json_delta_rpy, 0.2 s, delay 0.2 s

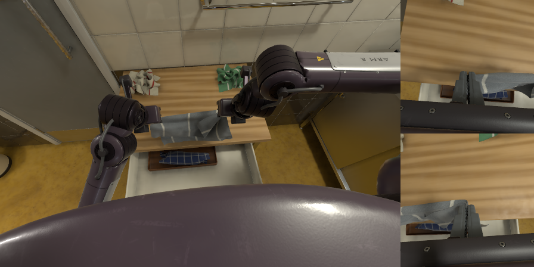R 441 -136 322, 50 9 -86, 1 -99 -10, 2. L 442 127 319, 49 -4 -87, 0 -100 4, 2. Base. Camera 119 -8 786, 47 -5 -88, -11 -99 0

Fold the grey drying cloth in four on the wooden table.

{"right": {"position": {"x": -0.3, "y": 1.5, "z": 0.0}, "rotation": {"roll": -0.7, "pitch": -1.4, "yaw": 5.5}, "grip": 0.03}, "left": {"grip": 0.03}}
